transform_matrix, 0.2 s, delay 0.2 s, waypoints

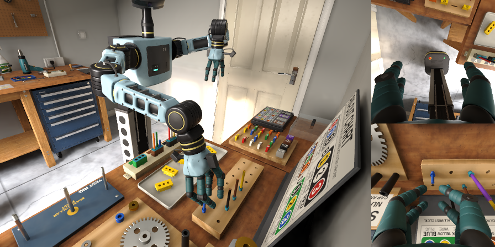R 632 -512 93, 40 -7 -91, 17 99 0, 21, tips 19 -19 131, 19 18 131, -19 18 131, -19 -18 131. L 407 68 262, 0 0 -100, 0 -100 0, 112, tips 19 66 131, 19 -66 131, -19 -66 131, -19 66 131. Base. Camera 738 -850 482, -42 78 -46, 88 48 2
right matrix: -0.901 0.172 0.398 0.632 0.158 0.985 -0.068 -0.512 -0.404 0.002 -0.915 0.093; gripper: 0.021; thumb: 0.019 -0.019 0.131; index: 0.019 0.018 0.131; middle: -0.019 0.018 0.131; ring: -0.019 -0.018 0.131
left matrix: 1.000 0.000 -0.002 0.407 0.000 -1.000 0.002 0.068 -0.002 -0.002 -1.000 0.262; gripper: 0.112; thumb: 0.019 0.066 0.131; index: 0.019 -0.066 0.131; middle: -0.019 -0.066 0.131; ring: -0.019 0.066 0.131
base: 0.000 0.000 0.000

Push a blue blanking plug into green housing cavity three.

right matrix: -0.901 0.172 0.399 0.632 0.158 0.985 -0.068 -0.512 -0.405 0.001 -0.914 0.063; gripper: 0.020; middle: -0.019 0.019 0.131
left matrix: 1.000 0.000 -0.001 0.408 0.000 -1.000 0.001 0.067 -0.001 -0.001 -1.000 0.261
